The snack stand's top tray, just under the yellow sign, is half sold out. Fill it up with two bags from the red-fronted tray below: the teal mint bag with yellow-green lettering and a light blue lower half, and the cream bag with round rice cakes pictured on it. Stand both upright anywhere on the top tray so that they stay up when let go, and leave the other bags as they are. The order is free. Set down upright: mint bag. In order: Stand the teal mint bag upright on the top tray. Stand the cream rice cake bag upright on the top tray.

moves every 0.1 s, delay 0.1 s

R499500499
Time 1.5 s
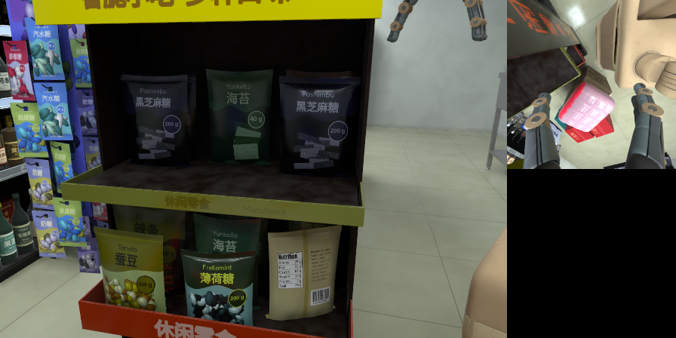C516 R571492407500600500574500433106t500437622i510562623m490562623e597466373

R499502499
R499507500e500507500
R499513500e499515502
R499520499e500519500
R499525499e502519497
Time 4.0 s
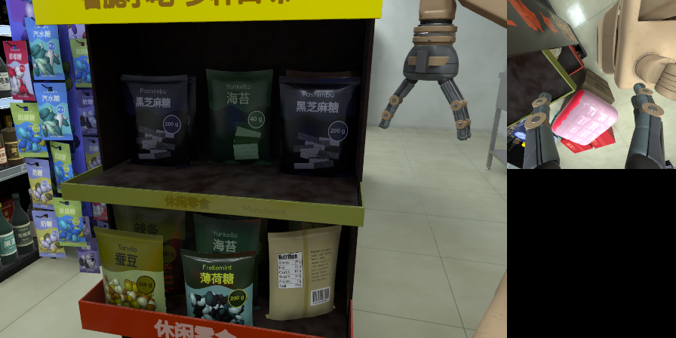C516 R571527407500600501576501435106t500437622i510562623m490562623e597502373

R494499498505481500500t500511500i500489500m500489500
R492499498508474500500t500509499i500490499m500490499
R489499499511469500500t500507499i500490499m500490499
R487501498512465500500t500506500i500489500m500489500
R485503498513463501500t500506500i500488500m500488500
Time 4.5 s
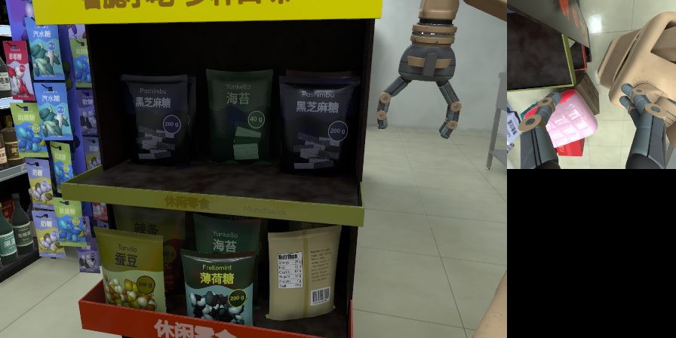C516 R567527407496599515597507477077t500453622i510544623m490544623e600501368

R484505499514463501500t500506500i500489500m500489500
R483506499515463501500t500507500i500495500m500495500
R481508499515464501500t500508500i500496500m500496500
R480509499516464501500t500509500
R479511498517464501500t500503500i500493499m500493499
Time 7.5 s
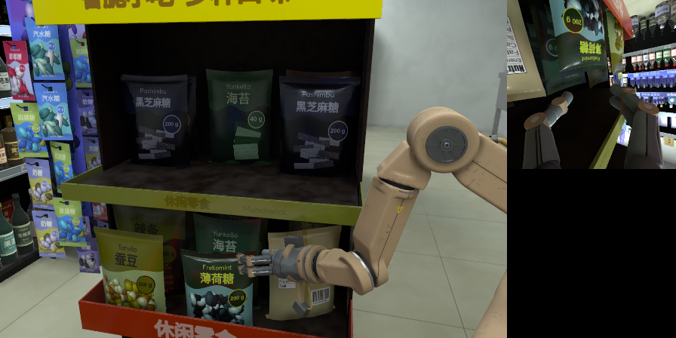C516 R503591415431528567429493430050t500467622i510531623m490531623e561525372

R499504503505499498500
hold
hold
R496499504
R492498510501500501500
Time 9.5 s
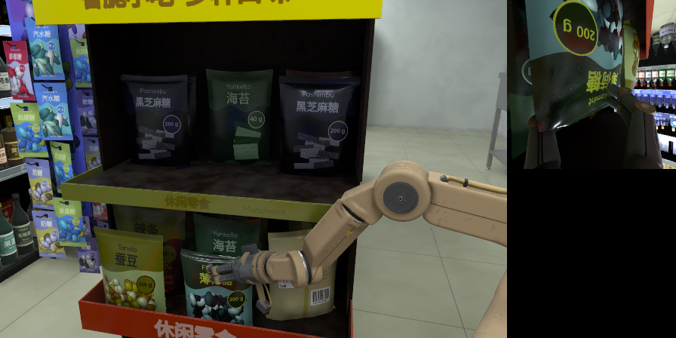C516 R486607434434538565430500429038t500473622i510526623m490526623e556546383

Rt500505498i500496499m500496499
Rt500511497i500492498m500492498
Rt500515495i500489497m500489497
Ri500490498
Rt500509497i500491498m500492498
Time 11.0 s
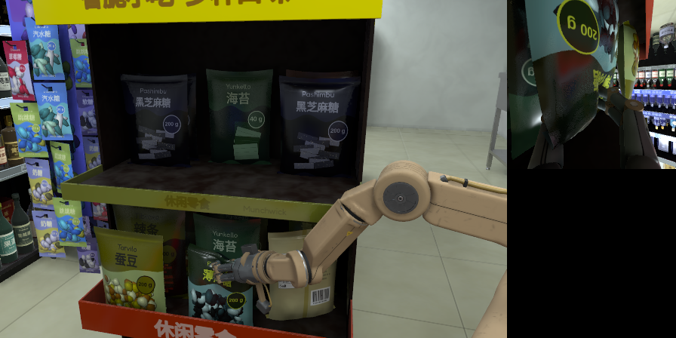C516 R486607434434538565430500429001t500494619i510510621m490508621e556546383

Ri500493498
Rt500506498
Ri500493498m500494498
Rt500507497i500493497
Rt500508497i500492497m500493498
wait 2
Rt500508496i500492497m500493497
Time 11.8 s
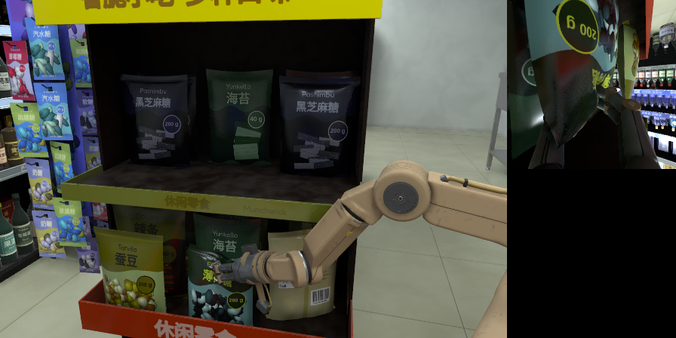C516 R486607434434538565430500429000t500494620i510508622m490507622e556546383

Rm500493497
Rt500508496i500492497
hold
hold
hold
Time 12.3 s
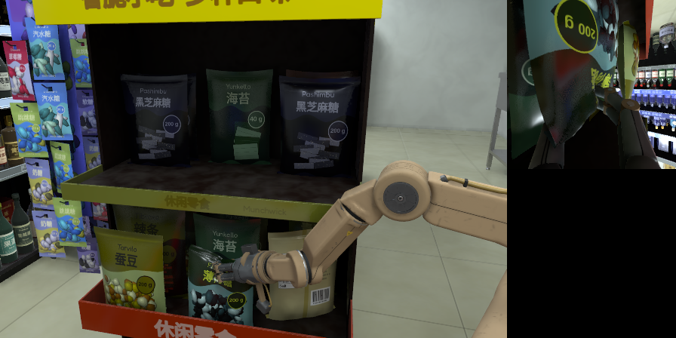C516 R486607434434538565430500429000t500495620i510507622m490506621e556546383

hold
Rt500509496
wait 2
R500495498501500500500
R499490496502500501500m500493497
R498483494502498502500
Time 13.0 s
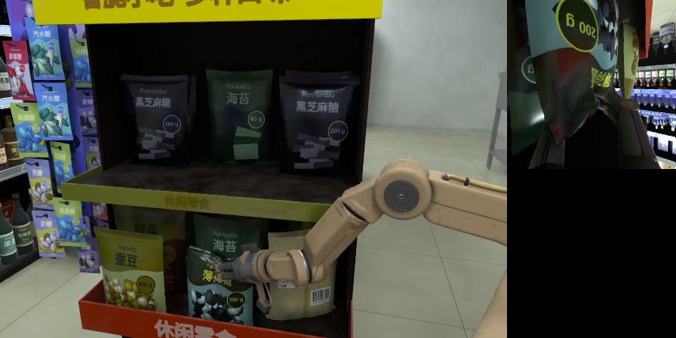C516 R486606433434537565430500429000t500495620i510506621m490507622e556545383

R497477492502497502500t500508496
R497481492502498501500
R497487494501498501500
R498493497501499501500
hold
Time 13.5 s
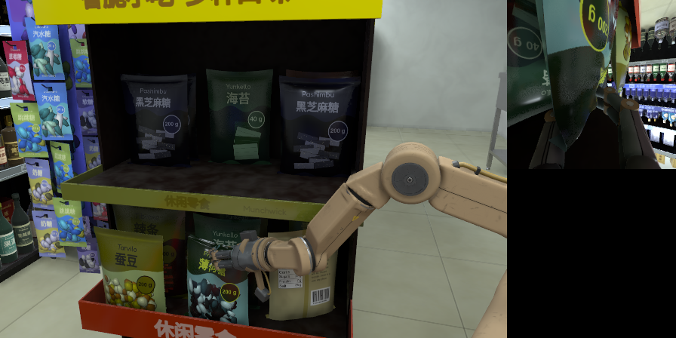C516 R484597430430534563433500426000t500496620i510506621m490507622e557539381

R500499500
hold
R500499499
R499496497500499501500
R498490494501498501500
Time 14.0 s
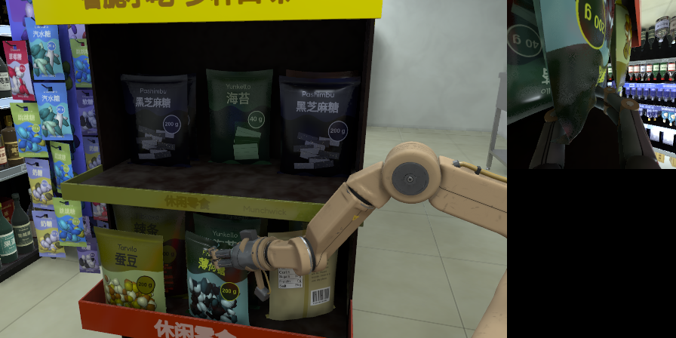C516 R484597430430533563433500426000t500495620i510507621m490507622e557538381

R496482488502497502500
R494476482502495503500
R492474474503494504500
R490475468503494505500
R488476465503493505500
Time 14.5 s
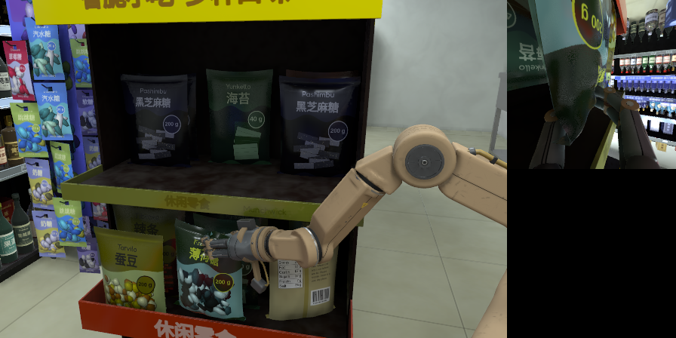C516 R481585420424527559439500421000t500495620i510507621m490507622e559531377

R488475466503492505500
R489469470502492506500i500493498
R490461475502492506500
R492454483502493506500
R494450491502494507500m500492497
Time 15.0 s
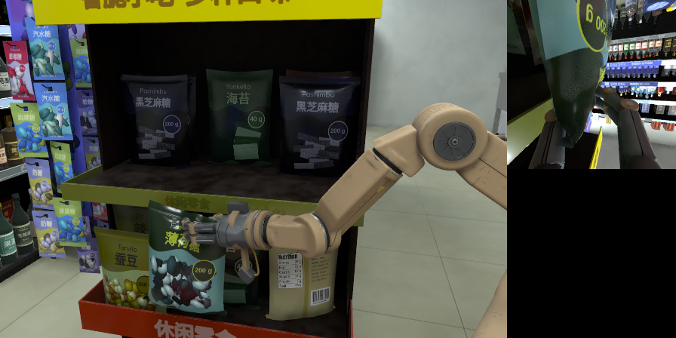C516 R475567404414516548451497413000t500495620i510507622m490507622e562523369

R495448496502494507500
R496447500502495506500
R498446504502496507500
R499447506502496507500
R499449511502496507500
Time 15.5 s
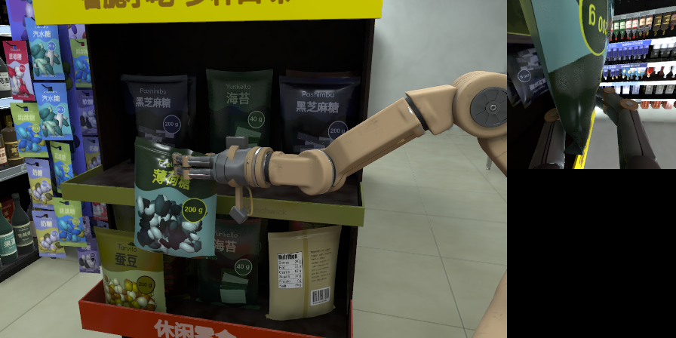C516 R473538403408504540460495409000t500495620i510506622m490507623e571513369

R499451517502497507500
R501460523502499506500
R502470529503500505500
R502482537503501504500t500509496
R502493543502502503500
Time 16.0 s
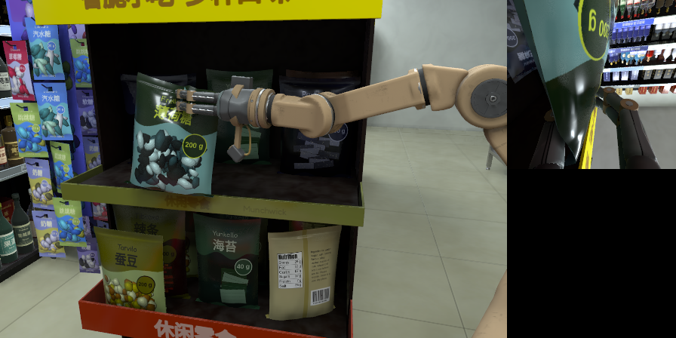C516 R474516416407493537463495407000t500495621i510506622m490506623e575511373

R501501544502502502500
R501505541502503501500i500493497m500492496
R501507537501503501500
R501507533501503501500
R501505524501503500500i500493498
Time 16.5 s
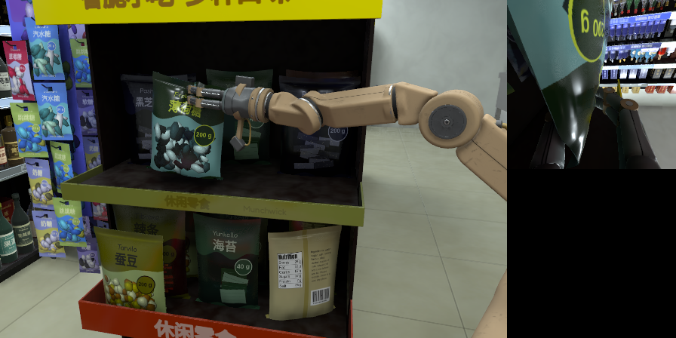C516 R475518439409490541460496409000t500495621i510506621m490507623e570520385

R500503514500502500500
R500501506
Rt500510495
hold
hold
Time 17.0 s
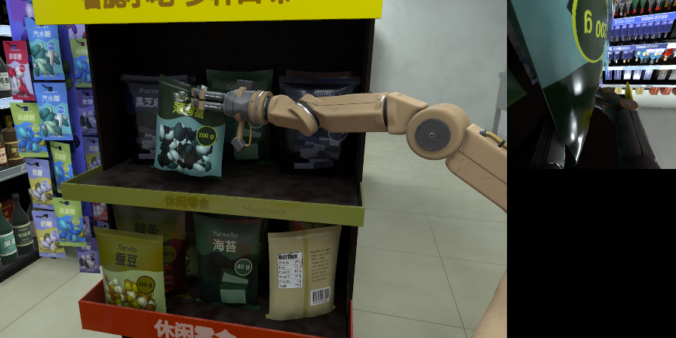C516 R475519445410490543458496410000t500495621i510506622m490506623e569526389

hold
hold
R499499498
hold
R499499498
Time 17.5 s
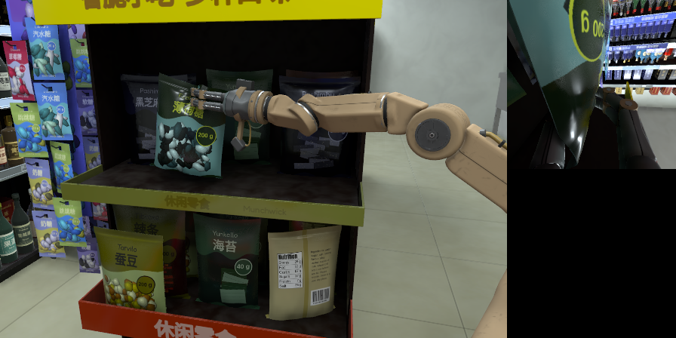C516 R475519445410490543457496410000t500494621i510506622m490506623e569526389

hold
hold
R500503500
R500506501
R500510501m500492496
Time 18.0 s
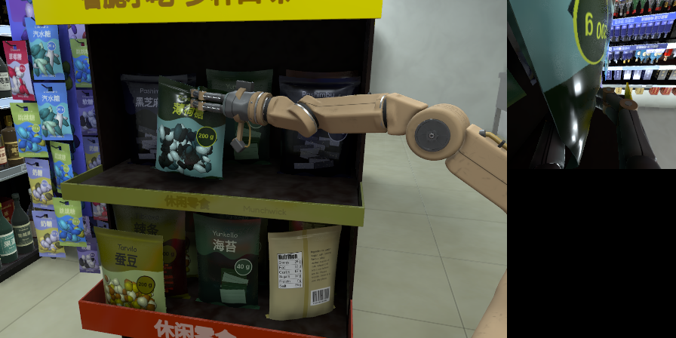C516 R475520445410490543458496410000t500495621i510505622m490506623e569526389

R500512501
R500510501
R501507500
R500504499
R500501499
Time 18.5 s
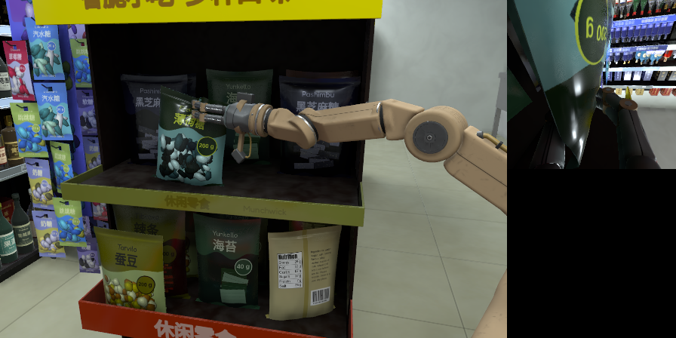C516 R475525446410490543457496410000t500495621i510505621m490506623e568527390

hold
hold
hold
Rt500501498i500502500m500500499
Rt500484501i500518502m500516501
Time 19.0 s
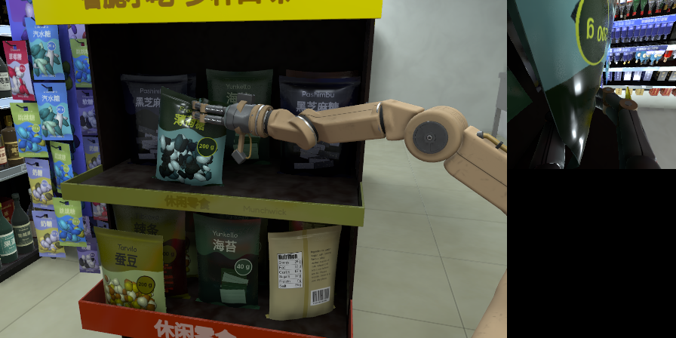C516 R475525446410490543457496410000t500494621i510505621m490507623e568527390

Rt500473502i500527502m500523501
Rt500473501i500526501m500524500
Rt500483500i500516500
Rm500509499
hold
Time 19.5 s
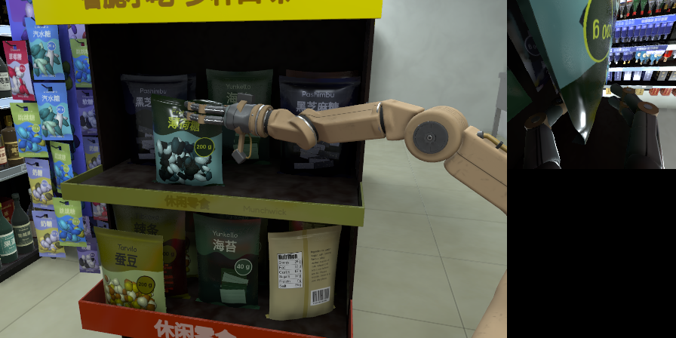C516 R475525446410490543457496410051t500466623i510532623m490531623e568527390

Rm500502500
hold
hold
R503497497
R507492495
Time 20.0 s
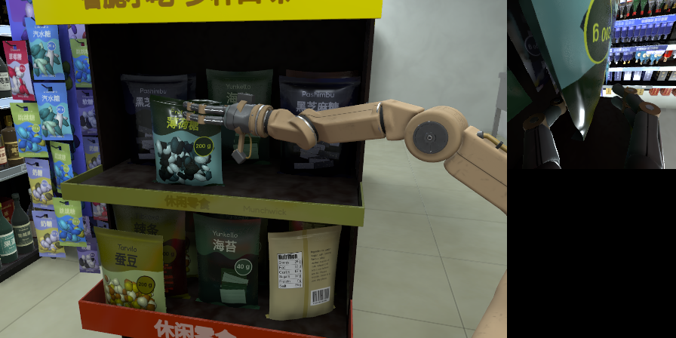C516 R475525446410490543458496410055t500465622i510534623m490534623e568527390

R512486493
R516482491
R517479490
R516478491
R513483493
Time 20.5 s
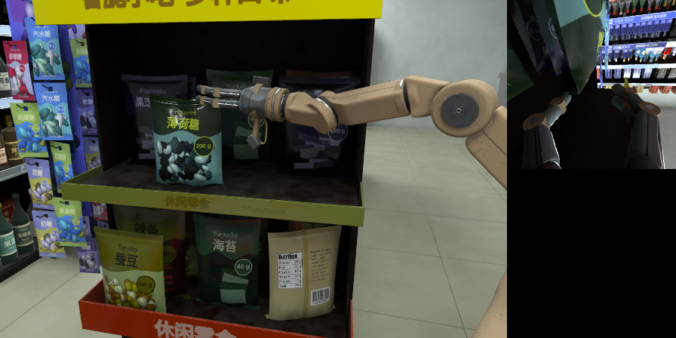C516 R483516442410490543457496410055t500465622i510534623m490534623e575517385

R509489495
R504495497
R500498498
hold
hold
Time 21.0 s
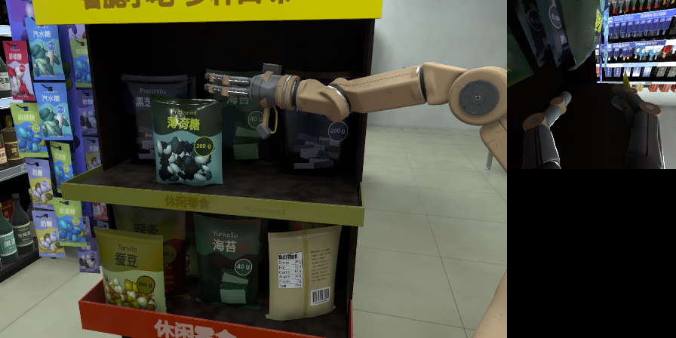C516 R487512440410490543457496410055t500465622i510534623m490534623e579512383

hold
hold
R499501500
hold
hold
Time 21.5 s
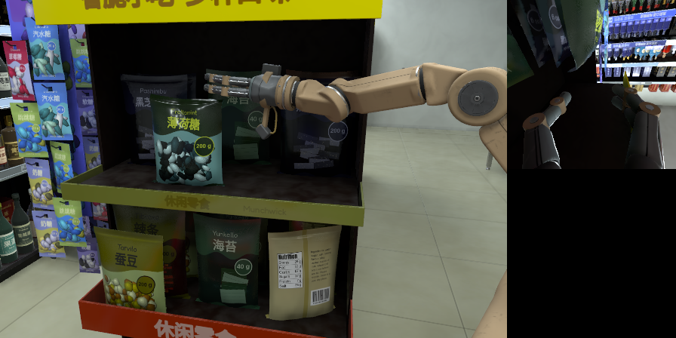C516 R487512441410490543457496410055t500465622i510534623m490534623e579513383

hold
R506499497500501500500t500502500i500499500m500499500
R513498493500502499500t500506500i500496500m500496500
R520499486500502499500t500501500i500499500m500499500
R524504478500503499500t500506499i500495499m500495499
R521511471499504498500t500499500i500499500m500499500
